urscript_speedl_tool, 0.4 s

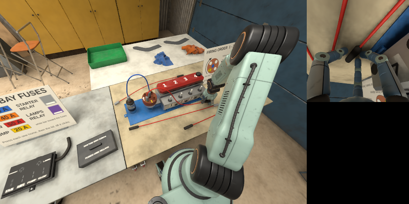R 440 673 497, 26 94 21, -27 -13 95, 26, tips 0 -36 147, 12 7 146, -11 7 146. Base. Head -20 55. Camera 697, 0 82 57, 100 0 0

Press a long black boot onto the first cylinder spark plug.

speedl(in_tool([0.006, -0.006, 0.018, 0.00, 0.00, 0.00]), a=5)
rq_move(208)
set_thumb([0.000, 0.000, 0.000])
set_index([0.000, 0.000, 0.000])
set_middle([0.000, 0.000, 0.000])
set_base([0.000, 0.000, 0.000])
set_head([0.00, 0.00])
